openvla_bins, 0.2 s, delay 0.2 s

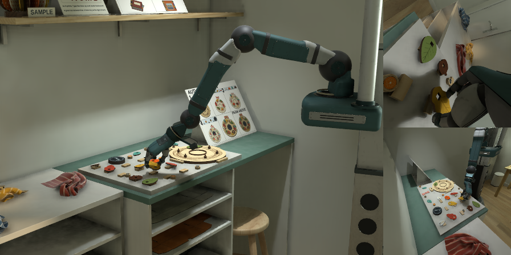R -148 144 2019, -25 74 63, -87 12 -48, 20, tips 15 22 124, 15 71 125, 6 44 69. Base. Camera 676, 0 -97 -24

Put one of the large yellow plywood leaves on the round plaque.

133 124 142 126 136 130 13 128 128 128 128 128 128 128 128 128 128 128 128
